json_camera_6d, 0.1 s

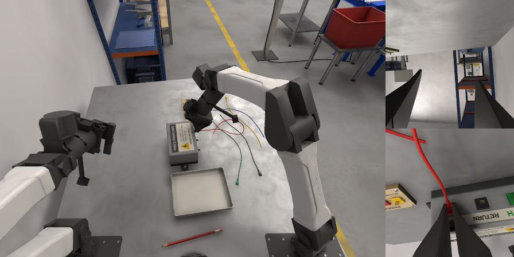R 20 2 762, -51 62 60, 15 75 -64, 8. L -303 32 656, 5 -36 93, -95 -29 -6, 75. Camera 629, -1 -65 -76
{"right": {"position": [0.020, 0.002, 0.762], "rotation": [0.850, 0.236, 0.472, 0.149, 0.751, -0.643], "gripper": 0.008}, "left": {"position": [-0.303, 0.032, 0.656], "rotation": [-0.296, 0.886, 0.356, -0.954, -0.295, -0.059], "gripper": 0.075}}

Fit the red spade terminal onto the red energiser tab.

{"right": {"position": [0.020, 0.002, 0.762], "rotation": [0.849, 0.236, 0.472, 0.149, 0.751, -0.643], "gripper": 0.022}, "left": {"position": [-0.303, 0.032, 0.656], "rotation": [-0.296, 0.886, 0.356, -0.954, -0.295, -0.059], "gripper": 0.075}}
